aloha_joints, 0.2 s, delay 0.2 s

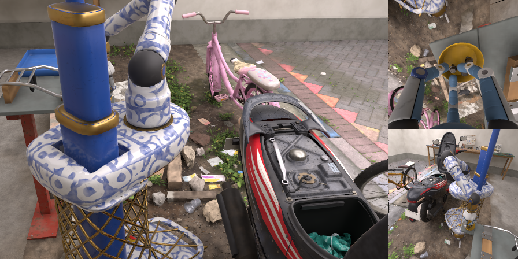R joints -28 59 58 104 -61 55 20, 223 432 32, -1 0 -100, -7 100 0, 20, tips 0 -18 147, 15 9 146, -16 9 147. Torso joints 477. Base. Camera -696 -799 705, 68 55 -49, 64 -77 3
[-0.490, 1.028, 1.007, 1.821, -1.071, 0.962, 0.347, 0.14, 0.000, -0.018, 0.147, 0.015, 0.009, 0.146, -0.016, 0.009, 0.147, 0.477, 0.000, 0.000, 0.000]

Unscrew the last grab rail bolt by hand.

[-0.475, 0.995, 1.037, 1.820, -1.033, 0.990, 0.326, 0.14, 0.000, -0.018, 0.147, 0.015, 0.009, 0.146, -0.015, 0.009, 0.147, 0.477, 0.000, 0.000, 0.000]
